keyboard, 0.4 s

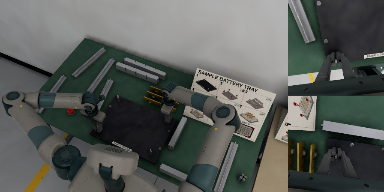R 92 1397 840, -1 100 1, -45 0 -89, 27. L -304 1397 784, 0 100 0, 89 0 -45, 27. Base. Camera 1455, -3 81 58, 100 3 0

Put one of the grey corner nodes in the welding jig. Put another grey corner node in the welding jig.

R> f10 x9 L> f10 x9
